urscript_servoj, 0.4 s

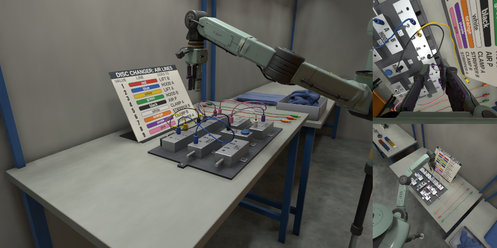R joints -24 111 75 53 80 111 -77, 846 -55 207, 5 -3 -100, 69 -72 6, 24. Torso joints 604. Base. Camera 675 902 362, 20 -93 -31, -98 -21 -2
servoj([-0.4263, 1.9426, 1.3149, 0.9322, 1.4033, 1.9286, -1.3499])
rq_move(204)
set_torso([0.604])
set_base([0.000, 0.000, 0.0000])

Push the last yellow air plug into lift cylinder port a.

servoj([-0.3008, 1.8945, 1.2747, 0.9345, 1.3225, 1.7778, -1.8684])
set_base([0.000, 0.000, 0.0001])
